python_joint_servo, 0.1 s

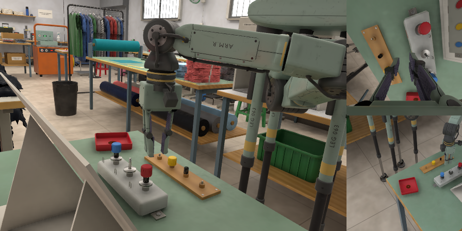R joints -37 107 81 106 71 94 -128, 666 -155 900, 1 0 -100, 84 -55 0, 24. Torso joints 579. Camera 1133 233 1143, -77 -58 -27, -61 79 7
arm.servo_j([-0.637, 1.874, 1.406, 1.855, 1.239, 1.636, -2.242])
arm.gripper.move(0.024)
torso.move(0.579)

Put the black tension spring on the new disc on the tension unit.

arm.servo_j([-0.735, 1.857, 1.383, 2.018, 1.230, 1.612, -2.305])
